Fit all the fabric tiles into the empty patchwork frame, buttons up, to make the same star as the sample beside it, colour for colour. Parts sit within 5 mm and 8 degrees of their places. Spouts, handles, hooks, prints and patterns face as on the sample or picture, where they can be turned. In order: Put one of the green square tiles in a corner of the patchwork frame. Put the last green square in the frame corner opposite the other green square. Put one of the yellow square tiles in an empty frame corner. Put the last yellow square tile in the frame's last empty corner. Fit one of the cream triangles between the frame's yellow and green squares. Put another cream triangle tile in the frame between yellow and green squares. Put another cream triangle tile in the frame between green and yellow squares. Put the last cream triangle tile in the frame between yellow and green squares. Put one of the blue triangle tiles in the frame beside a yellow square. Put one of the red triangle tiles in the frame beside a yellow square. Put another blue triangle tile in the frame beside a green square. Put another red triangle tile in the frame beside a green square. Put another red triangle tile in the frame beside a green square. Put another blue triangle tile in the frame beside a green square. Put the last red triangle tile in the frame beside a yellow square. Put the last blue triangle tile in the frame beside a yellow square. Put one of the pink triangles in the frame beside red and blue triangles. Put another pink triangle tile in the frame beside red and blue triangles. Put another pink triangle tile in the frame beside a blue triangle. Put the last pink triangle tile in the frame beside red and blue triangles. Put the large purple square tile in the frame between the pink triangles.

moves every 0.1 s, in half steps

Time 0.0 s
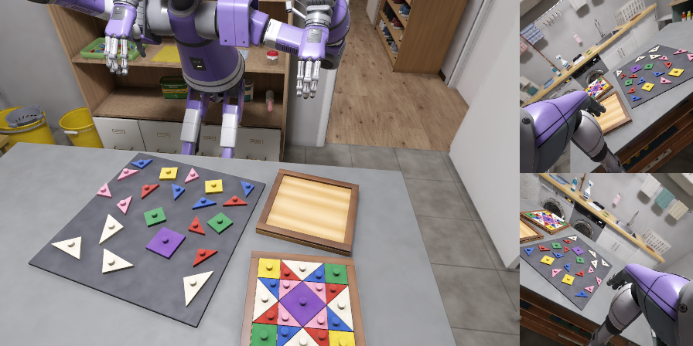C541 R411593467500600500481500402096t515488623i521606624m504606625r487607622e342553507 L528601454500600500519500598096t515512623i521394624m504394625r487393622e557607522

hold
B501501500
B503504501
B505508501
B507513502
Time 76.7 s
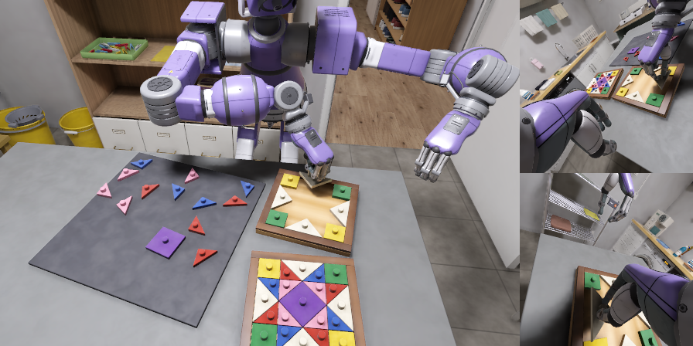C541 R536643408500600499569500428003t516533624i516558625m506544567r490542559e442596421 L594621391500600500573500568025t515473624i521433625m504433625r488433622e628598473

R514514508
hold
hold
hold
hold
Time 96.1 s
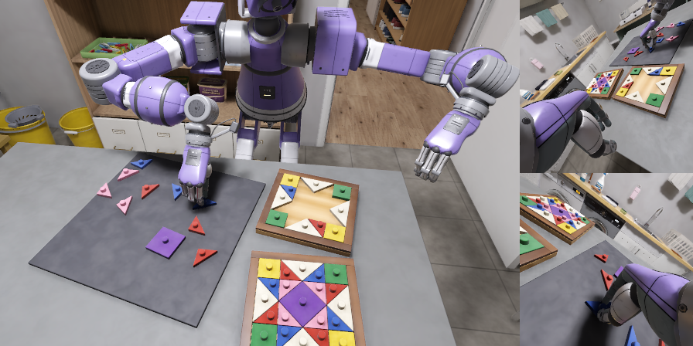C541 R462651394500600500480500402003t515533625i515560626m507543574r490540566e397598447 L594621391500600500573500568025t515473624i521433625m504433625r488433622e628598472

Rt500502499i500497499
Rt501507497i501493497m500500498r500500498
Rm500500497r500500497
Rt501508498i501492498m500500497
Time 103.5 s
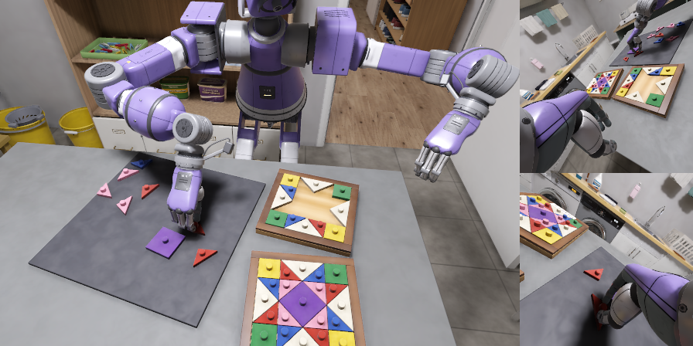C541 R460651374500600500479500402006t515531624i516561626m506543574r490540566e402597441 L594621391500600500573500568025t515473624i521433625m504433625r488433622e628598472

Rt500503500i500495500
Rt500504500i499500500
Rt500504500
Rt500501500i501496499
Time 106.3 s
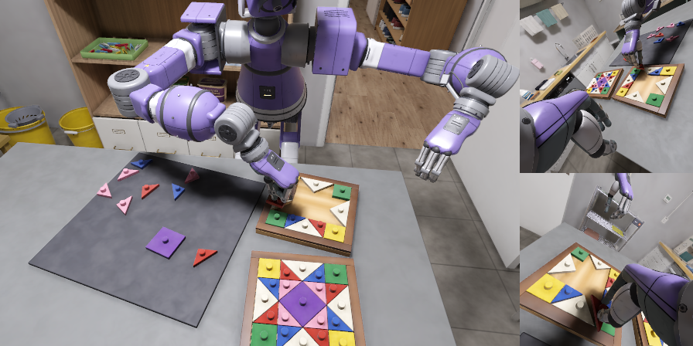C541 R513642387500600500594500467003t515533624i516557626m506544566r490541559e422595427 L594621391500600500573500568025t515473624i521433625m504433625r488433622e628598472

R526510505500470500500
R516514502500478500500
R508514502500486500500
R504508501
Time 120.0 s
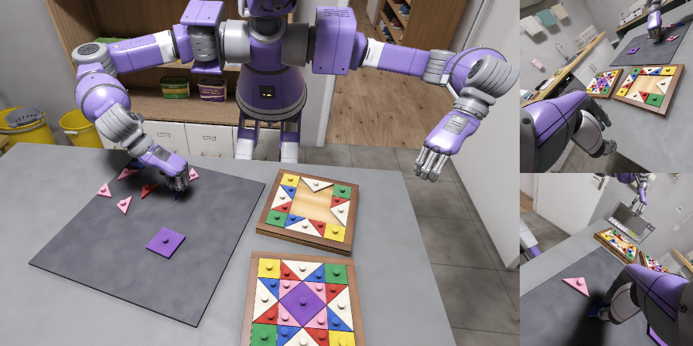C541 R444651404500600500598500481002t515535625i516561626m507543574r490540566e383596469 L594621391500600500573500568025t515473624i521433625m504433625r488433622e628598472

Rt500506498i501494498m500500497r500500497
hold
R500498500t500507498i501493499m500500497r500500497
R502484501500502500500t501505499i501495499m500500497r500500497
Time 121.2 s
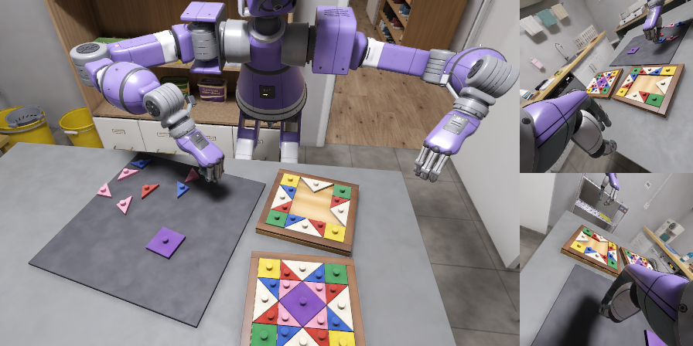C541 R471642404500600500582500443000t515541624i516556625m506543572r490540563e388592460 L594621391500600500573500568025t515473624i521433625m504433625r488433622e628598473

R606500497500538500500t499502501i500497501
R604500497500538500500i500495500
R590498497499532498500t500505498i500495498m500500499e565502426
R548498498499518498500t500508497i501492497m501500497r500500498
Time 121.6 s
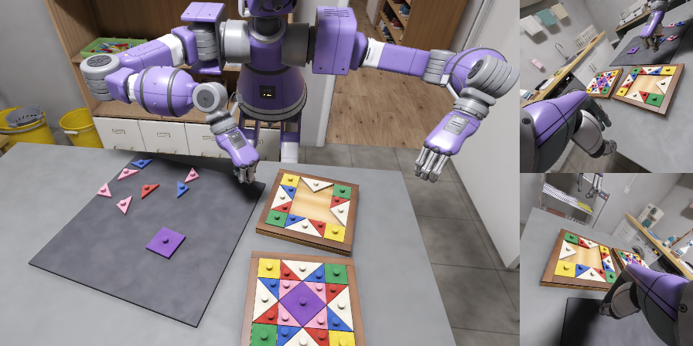C541 R492642403500600500566500425000t515541625i516552626m506543574r490540566e401592442 L594622390500600500573500568025t515473624i521433625m504433625r488433622e628598472

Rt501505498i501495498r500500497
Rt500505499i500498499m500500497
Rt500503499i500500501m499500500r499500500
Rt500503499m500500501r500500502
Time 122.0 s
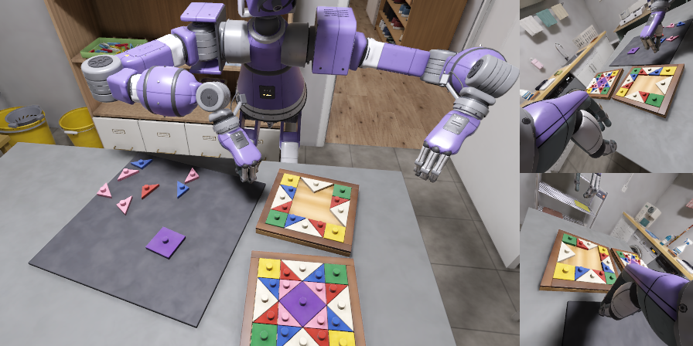C541 R492642403500600500565500424000t514541625i516552626m506543571r490540563e402592441 L594621391500600500573500568025t515473624i521433625m504433625r488433622e628598472

Rt501506498i501497499m500500502
R500500500t501506498i501494498m501500500r500501500
Rt501504499i501496499
R498500499500498500500t500495500i499504500m500500501r499500500
R487500501500494500500t500487500i498512500r500499502
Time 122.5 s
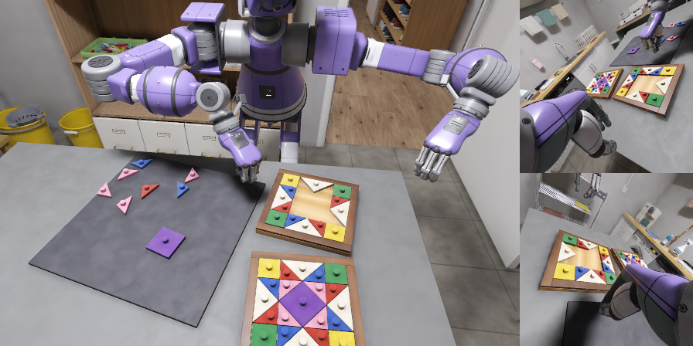C541 R492642403500600500566500425000t515541625i517553626m507543572r490541564e402592441 L594621391500600500573500568025t515473624i521433625m504433625r488433622e628598472

R473500501500488500500t500485500i498514500m499500502
R456500503500482500500i499511500
R439500504500478500500m500500501
R426502505500476500500
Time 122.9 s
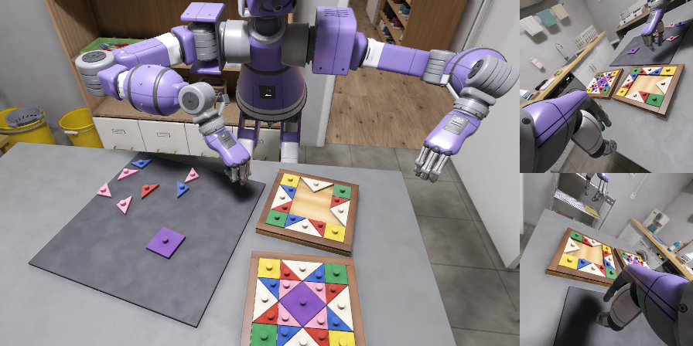C541 R484642404500600500573500432013t515527625i515566626m506544574r490540566e395592449 L594621391500600500573500568025t515473624i521433625m504433625r488433622e628598472

R418502505500476500500
R412500505500476500500
R411500507500476500500
R417504507500476500500t500501500e475496553
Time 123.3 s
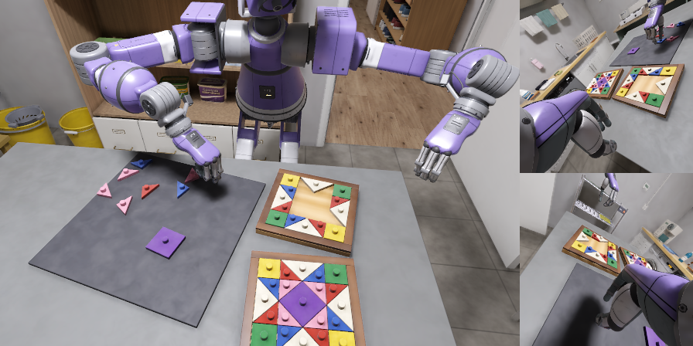C541 R466642405501600499584499446014t515526625i515567626m506544574r490540566e385592464 L594621391500600500573500568025t515473624i521433625m504433625r488433622e628598472

R422506506501474502500
R435510503501476502500
R451516504500480500500
R468520502500484500500
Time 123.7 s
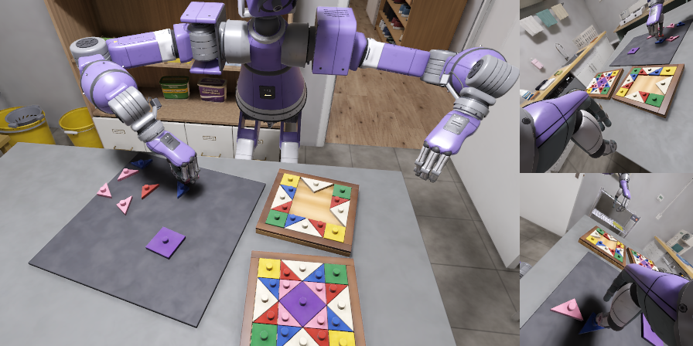C541 R449644406501600500593499463013t515527625i515567626m506544574r490540566e382593472 L594621391500600500573500568025t515473624i521433625m504433625r488433622e628598472

R481518501499488502500
R492512500
hold
hold
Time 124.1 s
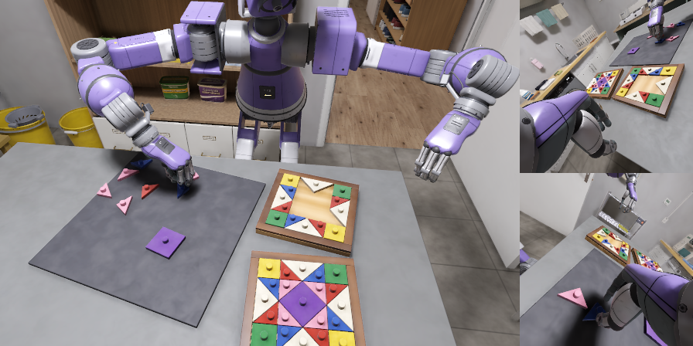C541 R447647406500600499595500468013t515527625i515567626m506544574r490540566e382594472 L594621391500600500573500568025t515473624i521433625m504433625r488433622e628598472

R502502501t500501500i500499500
R502510499t500506500i500494500
R501520498
R498520499t500505500i500494500
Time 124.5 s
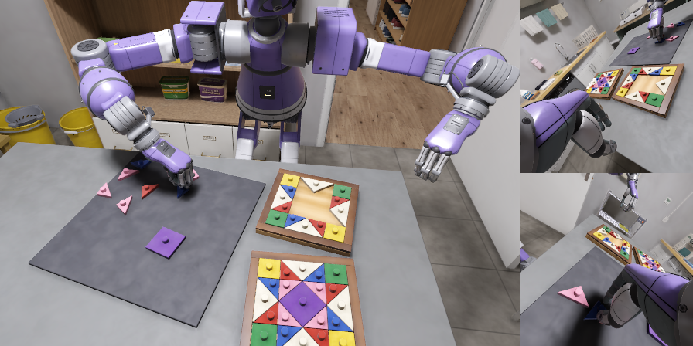C541 R447650406500600500595500468006t515532625i515562626m506544574r490540566e382594472 L594621391500600500573500568025t515473624i521433625m504433625r488433622e628598472

R500512500t500505500i501494500
R500506500t500505500i501494500
Rt500501500i501494500
Rt501505498i501494498m500500499r500500499
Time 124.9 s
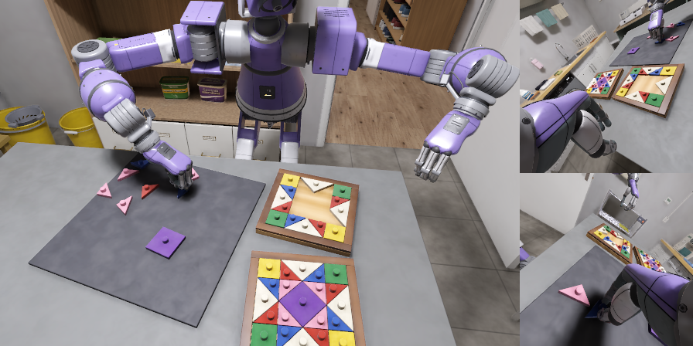C541 R447651406500600499595500468003t515533625i516558627m506544574r490540566e382595472 L594621391500600500573500568025t515473624i521433625m504433625r488433622e628598472

Rt501507497i501493497m500500497r500500497
hold
R500498500t501507498m500500497r500500497
R502484501t501505499i501494498m500500497r500500497
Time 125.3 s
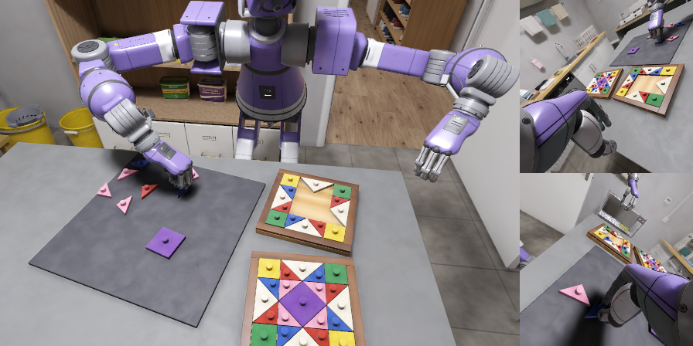C541 R447650406500600500595500468002t515534624i516558626m506544571r490540563e382595472 L594621391500600500573500568025t515473624i521433625m504433625r488433622e628598472

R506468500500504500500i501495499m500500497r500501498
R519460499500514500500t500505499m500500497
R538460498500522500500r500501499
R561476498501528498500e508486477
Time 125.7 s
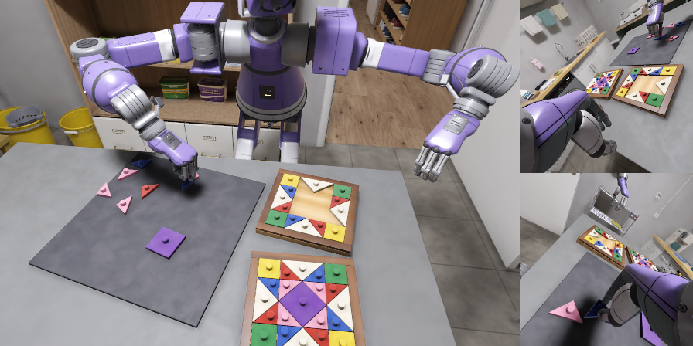C541 R453642406500600500590500457002t515534624i516558626m506544568r490541561e382593471 L594621391500600500573500568025t515473624i521433625m504433625r488433622e628598472

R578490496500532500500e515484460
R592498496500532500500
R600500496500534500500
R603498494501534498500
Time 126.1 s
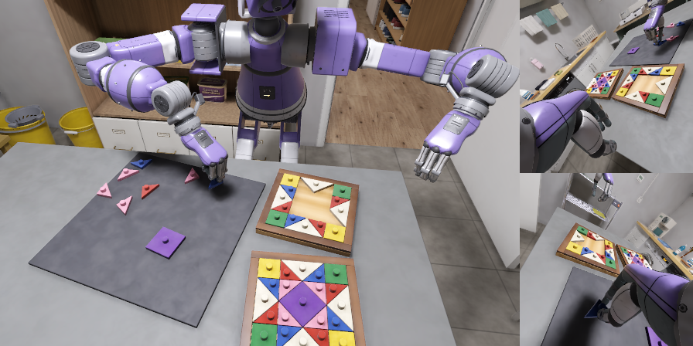C541 R473642405499600500577501436002t515534624i516558626m506544568r490541560e388591459 L594621391500600500573500568025t515473624i521433625m504433625r488433622e628598472

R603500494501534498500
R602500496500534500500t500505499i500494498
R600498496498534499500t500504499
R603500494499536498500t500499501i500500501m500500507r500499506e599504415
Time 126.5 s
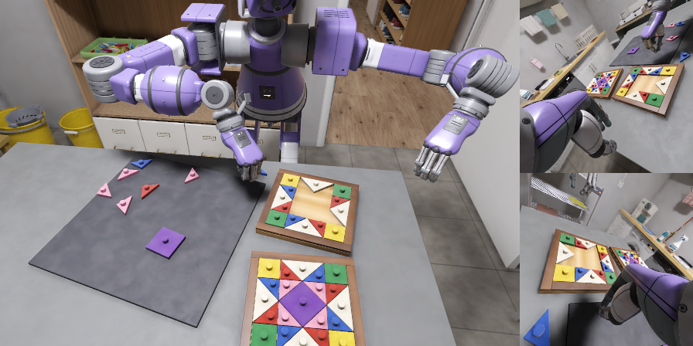C541 R493642404499600500561501421000t515539623i517552624m506544568r490541560e404592440 L594621391500600500573500568025t515473624i521433625m504433625r488433622e628598472

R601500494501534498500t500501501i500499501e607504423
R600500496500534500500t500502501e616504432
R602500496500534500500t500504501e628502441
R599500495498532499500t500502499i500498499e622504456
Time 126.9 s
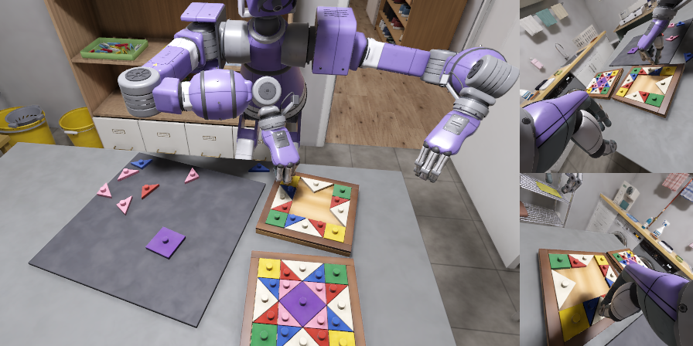C541 R518642403500600501536501407000t515540625i516553626m506544575r490540566e430593424 L594621391500600500573500568025t515473624i521433625m504433625r488433622e628598472

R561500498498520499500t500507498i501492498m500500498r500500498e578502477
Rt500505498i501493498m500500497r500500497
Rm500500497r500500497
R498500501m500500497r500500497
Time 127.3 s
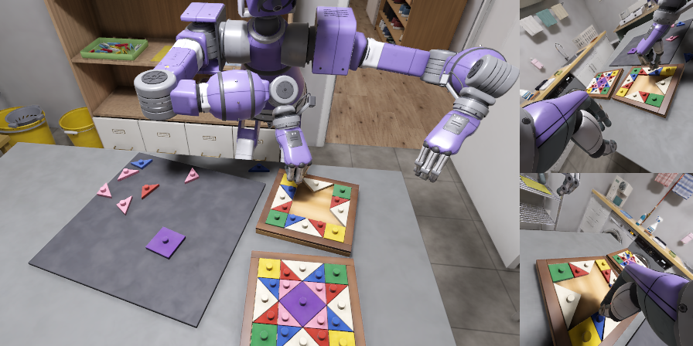C541 R523642403500600500530500405000t515540625i517551626m506544572r490540563e440593422 L594621391500600500573500568025t515473624i521433625m504433625r488433622e628598472

Rm500500497r500501498
Rm500500497r500501498
Rt500502499i500498499m500500499r500501500
R498500499500496500500t500494500i499507501m500500502r500500502
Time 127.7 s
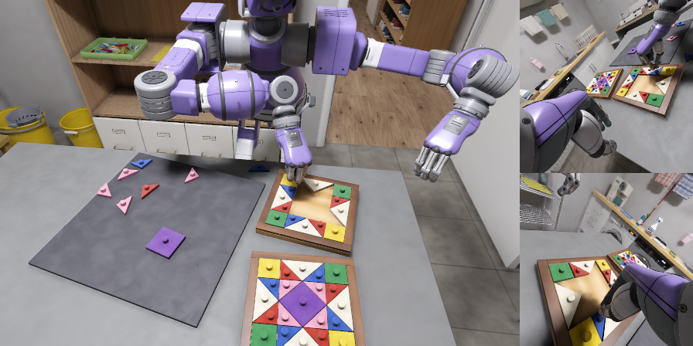C541 R523642403500600500531500405000t515539625i517551625m506544569r490541561e439593422 L594621391500600500573500568025t515473624i521433625m504433625r488433622e628598472

R498500501500488500500t500488500i498517501m500500505r500499504
R496500507500478500500t500488500i498515500m500500505r500499504
R491500510500470500500i499510499m500500502
R488500513500464500500m500500501
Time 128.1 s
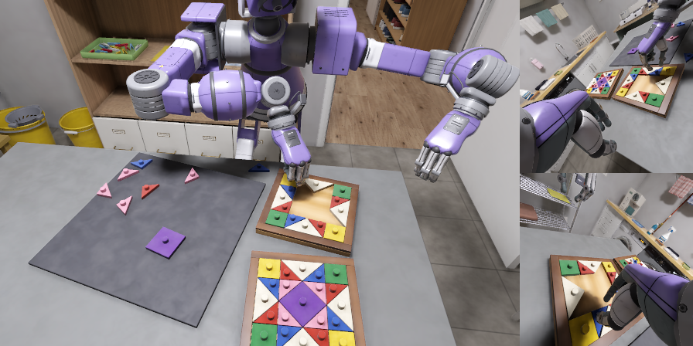C541 R522642404500600500544500410012t515528625i515566626m506544574r490540566e435593423 L594621391500600500573500568025t515473624i521433625m504433625r488433622e628598472

R486500515500462500500
R485500517500462500500
R485500519500462500500e463492515
R483500518502462501500
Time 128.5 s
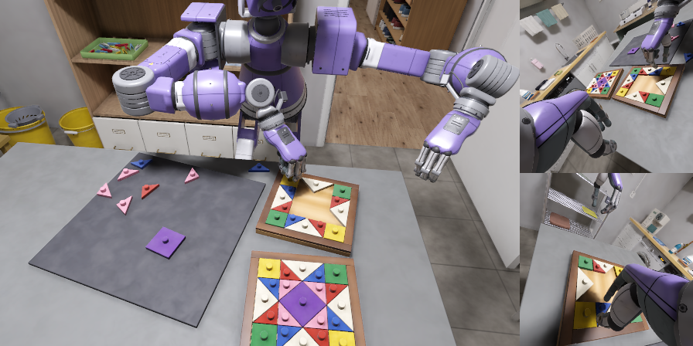C541 R518642408499600499571500430013t515527624i515567625m507544574r490540566e426593426 L594621391500600500573500568025t515473624i521433625m504433625r488433622e628598472

R483500518502462499500
R485500519501462498500
R485502519500462500500
R483502518500462500500
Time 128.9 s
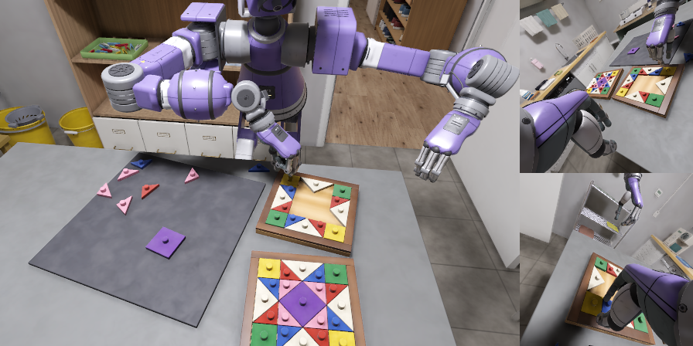C541 R515642412500600499587500450013t515527624i515567625m507544574r490540566e419592429 L594621391500600500573500568025t515473624i521433625m504433625r488433622e628598472

R483500518500462500500
R485500519502462501500
R485500519502462501500
R485500519500462500500e483496510
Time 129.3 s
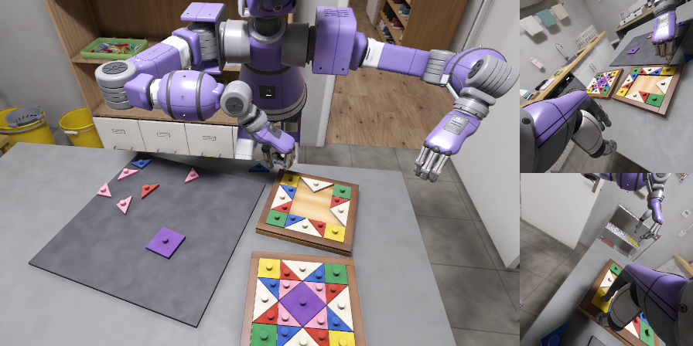C541 R511642416500600500597500477013t515527624i515567625m507544574r490540566e414592432 L594621391500600500573500568025t515473624i521433625m504433625r488433622e628598472

R483500518500462500500
R483502518500462500500
R485502519500462500500
R485500517500462500500
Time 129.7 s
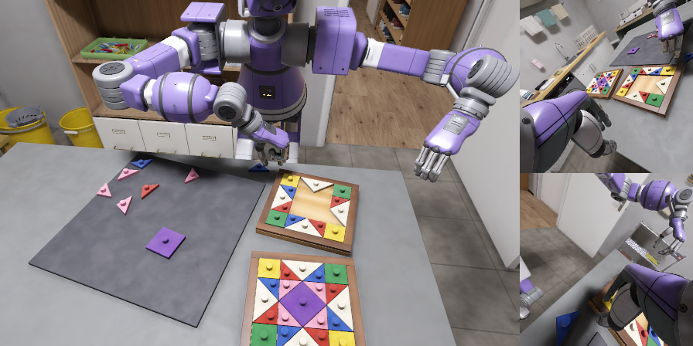C541 R507642421501600500600499509013t515527624i515567625m507544574r490540566e412593433 L594621391500600500573500568025t515473624i521433625m504433625r488433622e628598472

R483500518499462502500
R483502518499462502500
R485502519502462501500
R485500519502460501500
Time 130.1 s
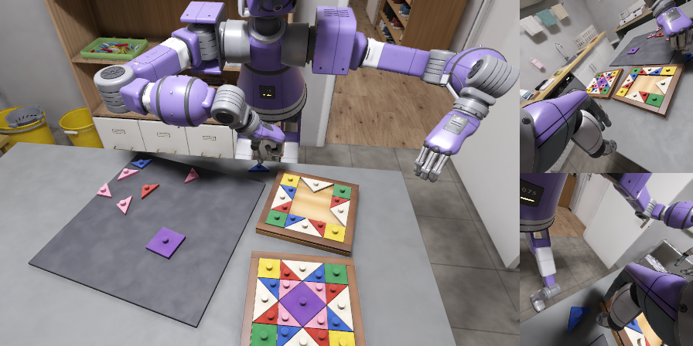C541 R504642425500600500594500534013t515527624i515567625m507544574r490540566e412596434 L594621391500600500573500568025t515473624i521433625m504433625r488433622e628598472

R485500519500462500500e507500496
R485502519500462500500
R485508517499462502500
R486518515499462502500
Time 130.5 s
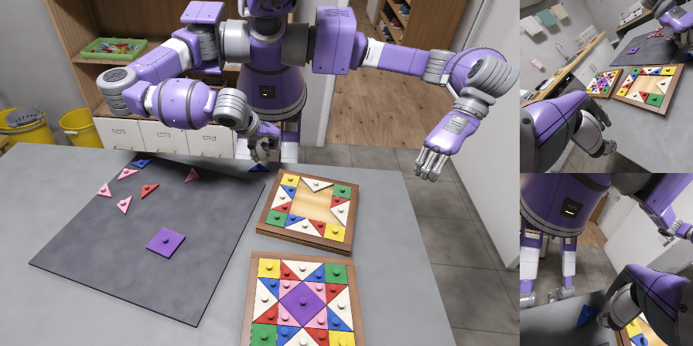C541 R501643428500600500580500560013t515527624i515567625m507544574r490540566e413597433 L594621391500600500573500568025t515473624i521433625m504433625r488433622e628598473

R488522513500464500500
R491522510500468500500
R494520507500476500500
R499518504500484500500
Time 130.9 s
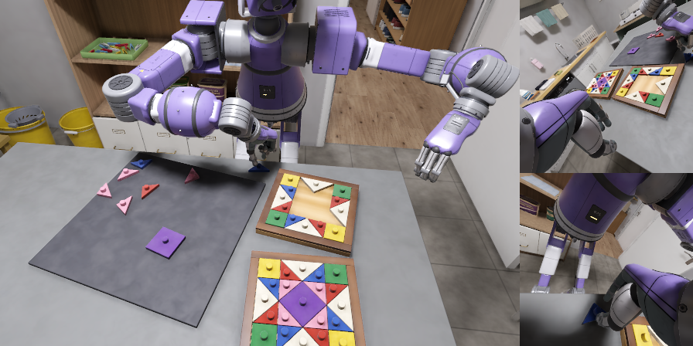C541 R499648431500600500564500577013t515527624i515567625m507544574r490540566e416601432 L594621391500600500573500568025t515473624i521433625m504433625r488433622e628598473

R499510502
hold
hold
R501512498t500502500
